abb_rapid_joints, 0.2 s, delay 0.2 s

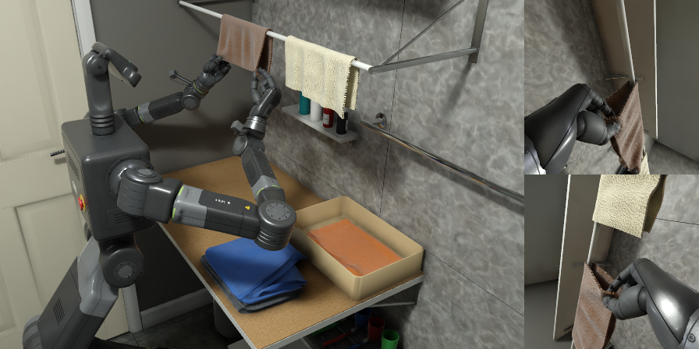R joints 73 37 -69 118 115 52 30, 458 -31 1387, 10 77 63, 74 -48 47, 0, tips 15 40 123, 16 54 124, 7 45 63, -10 42 56, -22 42 51. L joints 50 62 -36 111 61 29 100, 457 216 1380, -4 -86 50, -76 -30 -57, 0, tips 15 -40 123, 17 -54 125, 7 -45 63, -10 -43 56, -22 -42 51. Torso joints 330. Base. Camera -243 -1281 1806, 44 77 -46, 87 -50 -1
T_ROB_R: MoveAbsJ [73.3,37.2,-69.5,117.8,115.0,51.8,29.8], vmax, fine, tool0;
T_ROB_R: g_MoveTo 0.0;
T_ROB_R: Set_thumb [15.3,39.7,123.3];
T_ROB_R: Set_index [16.5,54.2,124.4];
T_ROB_R: Set_middle [6.9,44.8,63.1];
T_ROB_R: Set_ring [-9.8,42.5,55.9];
T_ROB_R: Set_little [-21.8,41.9,50.9];
T_ROB_L: MoveAbsJ [49.5,61.6,-36.0,111.1,60.7,29.2,100.2], vmax, fine, tool0;
T_ROB_L: g_MoveTo 0.0;
T_ROB_L: Set_thumb [15.4,-39.7,123.3];
T_ROB_L: Set_index [16.6,-53.8,124.8];
T_ROB_L: Set_middle [6.7,-44.8,63.1];
T_ROB_L: Set_ring [-10.3,-42.6,55.8];
T_ROB_L: Set_little [-21.9,-41.6,50.9];
Set_torso [329.8];
Set_base [0.0,0.0,0.0];

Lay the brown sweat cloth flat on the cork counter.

T_ROB_R: MoveAbsJ [73.3,37.2,-69.5,117.6,115.0,51.8,29.9], vmax, fine, tool0;
T_ROB_R: Set_thumb [19.3,69.7,108.2];
T_ROB_R: Set_index [22.4,25.4,108.4];
T_ROB_R: Set_middle [6.8,44.3,63.0];
T_ROB_R: Set_ring [-9.8,42.5,55.8];
T_ROB_R: Set_little [-21.5,41.6,51.1];
T_ROB_L: MoveAbsJ [49.6,61.5,-36.1,110.9,60.6,29.2,100.3], vmax, fine, tool0;
T_ROB_L: Set_thumb [19.4,-69.6,108.3];
T_ROB_L: Set_index [22.6,-23.7,107.7];
T_ROB_L: Set_middle [6.7,-44.4,63.0];
T_ROB_L: Set_ring [-10.6,-42.3,56.2];
T_ROB_L: Set_little [-21.2,-40.8,51.5];
Set_base [-92.3,-11.3,0.2];
